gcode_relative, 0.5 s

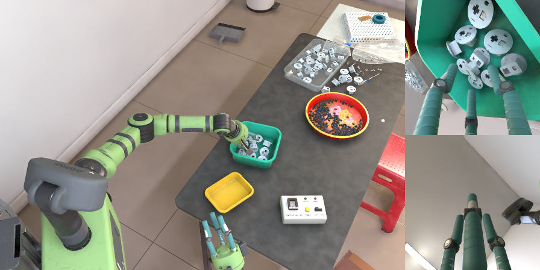R 386 6 331, -14 65 75, -74 43 -51, 37. L 651 444 62, 55 19 -81, -61 -57 -55, 51. Camera 267 -492 1323, 13 62 -77, 97 -25 -4

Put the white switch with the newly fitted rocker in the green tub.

T2 G91 G1 X-26.1 Y-8.8 Z74.2
